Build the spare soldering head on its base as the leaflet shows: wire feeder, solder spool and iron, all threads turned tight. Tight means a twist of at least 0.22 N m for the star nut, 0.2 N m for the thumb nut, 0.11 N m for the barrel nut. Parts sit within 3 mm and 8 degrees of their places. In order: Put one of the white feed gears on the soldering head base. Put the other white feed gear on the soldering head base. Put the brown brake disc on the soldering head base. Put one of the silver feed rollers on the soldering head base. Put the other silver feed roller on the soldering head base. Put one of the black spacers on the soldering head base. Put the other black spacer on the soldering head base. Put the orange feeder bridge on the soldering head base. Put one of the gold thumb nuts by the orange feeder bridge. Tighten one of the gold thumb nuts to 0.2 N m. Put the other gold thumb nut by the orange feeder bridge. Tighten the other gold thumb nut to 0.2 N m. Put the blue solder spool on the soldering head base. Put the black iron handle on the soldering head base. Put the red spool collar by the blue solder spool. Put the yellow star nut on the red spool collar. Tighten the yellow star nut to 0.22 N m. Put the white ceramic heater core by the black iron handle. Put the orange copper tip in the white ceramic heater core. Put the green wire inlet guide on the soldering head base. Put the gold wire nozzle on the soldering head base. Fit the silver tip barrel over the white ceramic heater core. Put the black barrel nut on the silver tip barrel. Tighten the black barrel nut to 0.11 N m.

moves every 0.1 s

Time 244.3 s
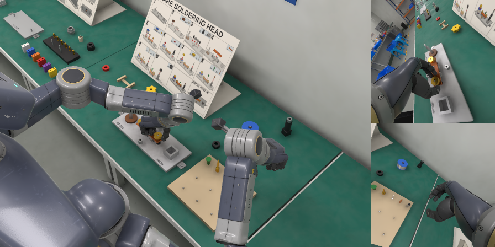C548 R550726414500600500573500568030t515524624i524569625m506569625r490540566l478539559e525715329 L477760472500600501579501438031t515476624i524430625m507430625r490460566l479462559e423700462

hold
Li500505500m500505500
Lt500497500i500505500m500505500
Lt500497500i500505500m500505500
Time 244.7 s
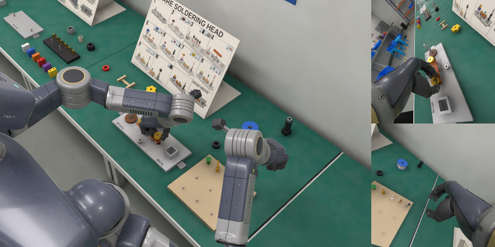C548 R550726414500600500573500568030t515524624i524569625m506569625r490540566l478539559e525715329 L477760472500600501579501438022t515473624i524436626m507436626r490460566l479462559e423700462

Lt500500501i500506500m499500500
Lt500495499i499503499m499504498
Lt501482495i498508497m499509496r500500498l500499498
Lt502475492i498511496m500512495r500500497l501500497
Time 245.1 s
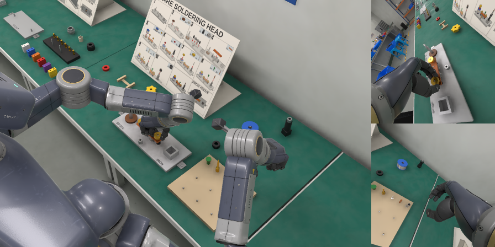C548 R550726414500600500573500568030t515524624i524569625m506569625r490540566l478539559e525715329 L477760472500600501579501438018t515471624i523438625m506438625r490460565l478461558e423700462

L499499499500503500500t502477492i498511496l501499497
L499499500500523500500t502477492i498513496m500512495r500500497l501499497
L499499500500544499500r500500497e476490524
L498499500500552499500t502476491i498514495m499514494l500500498
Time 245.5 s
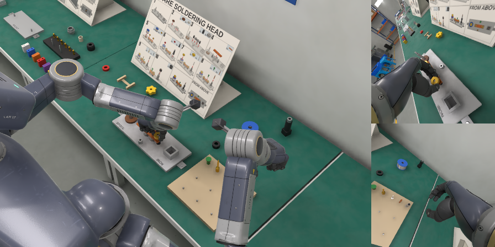C548 R550726414500600500573500568030t515524624i524569625m506569625r490540566l478539559e525715329 L477760472500600501544500410017t515470624i524439626m507438625r490460561l479460555e417698468

L498499500500553500500t503473489i498515494m499515494r500500497l500500498e465485527
L499499500500553500500t503469487i498516493m499516493l500500498
L499499500500553500500t503467486i497516493r500499497l500499498e459489523
L499499500500553500500i497516494l500499498e454488521
